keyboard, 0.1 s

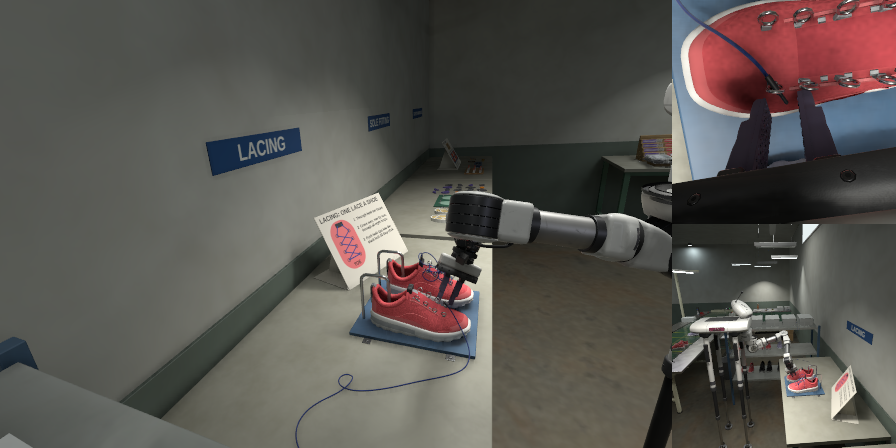R 274 543 866, -42 89 -19, -89 -37 25, 24. Base. Camera 639, -3 32 95, 100 9 0

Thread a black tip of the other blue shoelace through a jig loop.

-
